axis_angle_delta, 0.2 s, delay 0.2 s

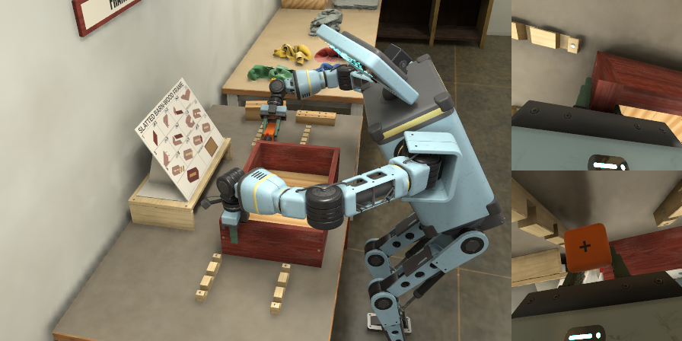R 551 -377 74, 12 78 -62, -99 15 0, 42. L 609 291 72, 1 0 -100, -14 -99 0, 19. Base. Camera 390 1494 1117, 10 -83 -55, -99 -10 -3

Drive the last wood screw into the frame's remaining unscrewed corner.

right position: 0.2 1.4 0.1; rotation: 0.92 -0.39 0.02 0.1; gripper: 3.2
left position: 0.0 -0.3 0.0; rotation: -0.10 -0.89 0.45 0.1; gripper: 0.0
base: 0.0 0.0 0.0
